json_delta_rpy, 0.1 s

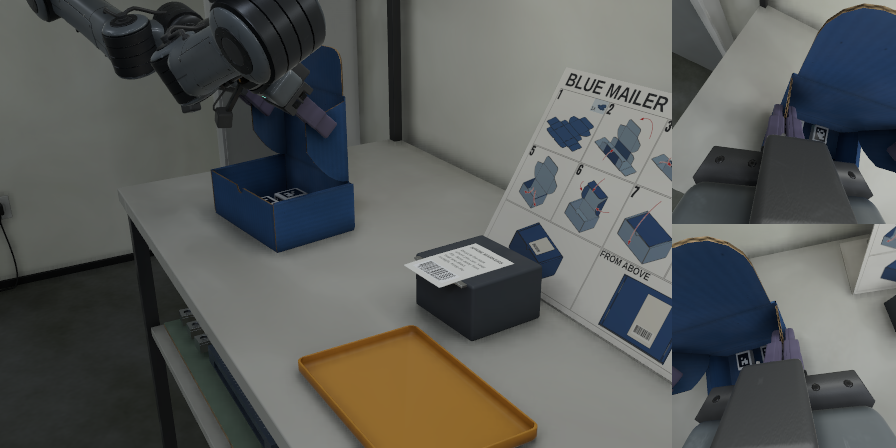R 395 -21 181, 71 0 -71, 0 -100 -1, 6. L 372 161 179, 68 17 -71, 24 -97 1, 6. Base. Camera -128 -1113 511, 41 83 -38, 89 -46 -4

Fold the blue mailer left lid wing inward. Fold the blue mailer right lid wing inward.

{"right": {"position": {"x": -4.7, "y": 1.1, "z": -2.0}, "rotation": {"roll": 0.4, "pitch": -1.1, "yaw": -0.9}, "grip": 0.00}, "left": {"position": {"x": -4.5, "y": 0.3, "z": -2.9}, "rotation": {"roll": -0.1, "pitch": -1.2, "yaw": 0.9}, "grip": 0.00}}
